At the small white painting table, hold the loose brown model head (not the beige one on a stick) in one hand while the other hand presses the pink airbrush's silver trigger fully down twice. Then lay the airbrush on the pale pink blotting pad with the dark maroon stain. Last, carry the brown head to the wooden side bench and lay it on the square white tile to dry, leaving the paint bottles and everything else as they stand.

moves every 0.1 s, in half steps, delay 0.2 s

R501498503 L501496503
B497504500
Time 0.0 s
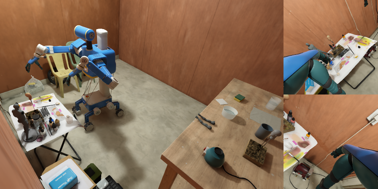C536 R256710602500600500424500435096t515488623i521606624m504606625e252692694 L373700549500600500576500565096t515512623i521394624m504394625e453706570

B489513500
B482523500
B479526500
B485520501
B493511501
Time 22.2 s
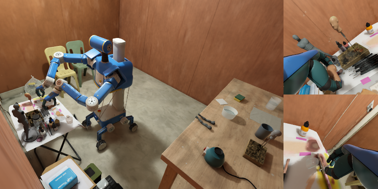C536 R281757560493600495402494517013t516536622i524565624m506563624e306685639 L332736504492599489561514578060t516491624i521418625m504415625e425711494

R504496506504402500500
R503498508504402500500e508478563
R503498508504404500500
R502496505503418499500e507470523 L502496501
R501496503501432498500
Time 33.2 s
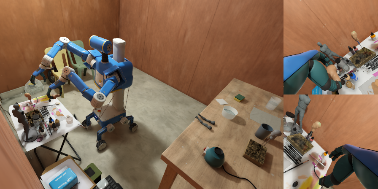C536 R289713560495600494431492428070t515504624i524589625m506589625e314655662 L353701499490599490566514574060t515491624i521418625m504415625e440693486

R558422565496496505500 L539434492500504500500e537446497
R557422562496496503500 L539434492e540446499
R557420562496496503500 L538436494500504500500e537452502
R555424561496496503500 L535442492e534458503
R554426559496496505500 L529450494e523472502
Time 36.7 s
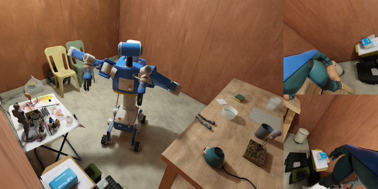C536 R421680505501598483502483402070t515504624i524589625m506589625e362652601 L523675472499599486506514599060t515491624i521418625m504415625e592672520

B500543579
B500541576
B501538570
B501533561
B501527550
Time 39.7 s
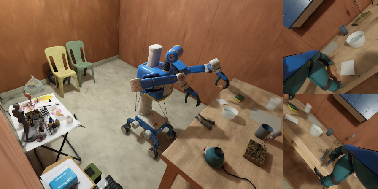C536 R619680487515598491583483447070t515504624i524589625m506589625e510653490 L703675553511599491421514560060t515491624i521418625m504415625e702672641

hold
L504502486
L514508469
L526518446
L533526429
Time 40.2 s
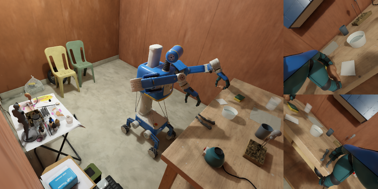C536 R619680487515598491583482447070t515504624i524589625m506589625e510653490 L704675551511599491421514560060t515491624i521418625m504415625e703672640

L531544430
L525558443
L514570469
L505572489
L499560502
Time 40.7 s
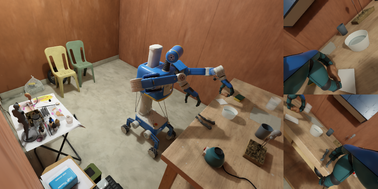C536 R619680487515598491583483447070t515504624i524589625m506589625e510653490 L711686536511599491421514560060t515491624i521418625m504415625e704677630

L498542504
L499528502
L499522502
L499512502
hold
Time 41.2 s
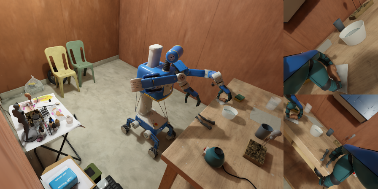C536 R619680487515598491583483447070t515504624i524589625m506589625e510653490 L711699535511599491421514560060t515491624i521418625m504415625e704684631

hold
hold
Lt500492500i500505500m500503500
Lt500499500i500500501m500500501
Lt500502500i500498500m500498500
Lt500504500i500496500m500496500
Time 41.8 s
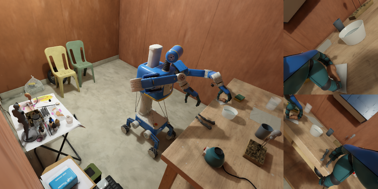C536 R619680487515598491583482447070t515504624i524589625m506589625e510653490 L711699535512599490421515560061t515492624i521417625m504415625e704685631

Lt500510500i500489500m500490500
Lt500514500i500486500m500488500
Lt500514499i500490500m500492500
Lt500510499
L499488502t500503499
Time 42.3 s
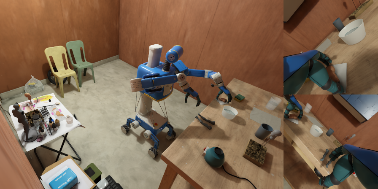C536 R619680487515598491583483447070t515504624i524589625m506589625e510653490 L711700536511599491421514560086t515504625i521403626m504403626e704685631

L499470502i500501500
L496444503t500496501e498468490
L492418507t500495501
L478406518
L458406533
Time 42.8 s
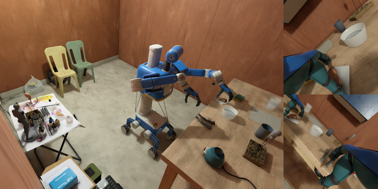C536 R619680487515598491583483447070t515504624i524589625m506589625e510653490 L711695536511599491421514560092t515509624i521402626m504402626e704683631

L441416545e493452506
L438426548e489436524
L445440542e485430533
L458456533e485442528
L475474521
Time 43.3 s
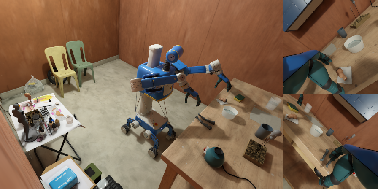C536 R619680487515598491583483447070t515504624i524589625m506589625e510653490 L700673544511599491421515560088t515505624i521402626m504402626e702670632

hold
L498496504
hold
hold
hold
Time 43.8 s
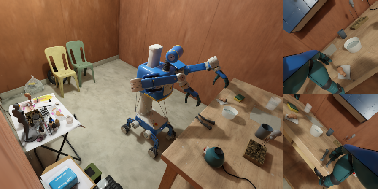C536 R619680487515598491583483447070t515504624i524589625m506589625e510653490 L696669548511599491421514560088t515505624i521402626m504402626e700662636

hold
hold
hold
hold
hold
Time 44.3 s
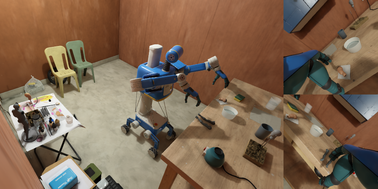C536 R619680487515598491583483447070t515504624i524589625m506589625e510653490 L695669548511599491421514560088t515505624i521402626m504402626e700662635

hold
hold
hold
hold
hold
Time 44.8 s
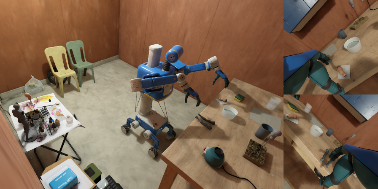C536 R619680487515598491583483447070t515504624i524589625m506589625e510653490 L695669548511599491421514560088t515505624i521402626m504402626e700662635

done
